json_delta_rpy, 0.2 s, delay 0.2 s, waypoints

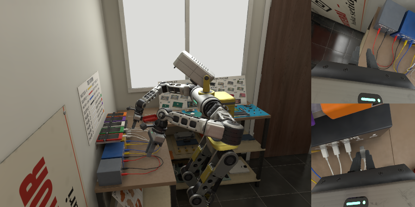R 551 -228 53, 39 0 -92, -1 -100 0, 15. L 447 370 205, 43 6 -90, 14 -99 0, 21. Base. Camera 448 1152 740, -6 -94 -34, -99 8 -6

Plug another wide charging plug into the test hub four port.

{"right": {"position": {"x": 10.6, "y": -0.5, "z": -2.6}, "rotation": {"roll": 0.1, "pitch": -0.2, "yaw": -0.1}, "grip": 0.00}, "left": {"position": {"x": 0.6, "y": -0.3, "z": 0.6}}, "base": {"forward": 0.1, "left": 0.0, "turn_left": 0.0}}
